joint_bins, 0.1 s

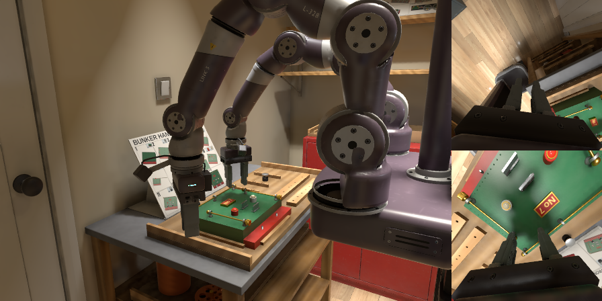R joints -5 35 30 79 0 36 39, 494 -153 120, 0 0 -100, 57 82 0, 44. L joints 16 -3 50 104 0 30 -147, 346 273 180, 0 0 -100, 76 -64 0, 22. Torso joints 775. Base. Camera -58 747 494, 53 -81 -24, -84 -54 -3

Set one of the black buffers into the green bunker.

129 137 122 117 128 137 97 121 128 128 128 128 128 128 128 59 128 128 128 128
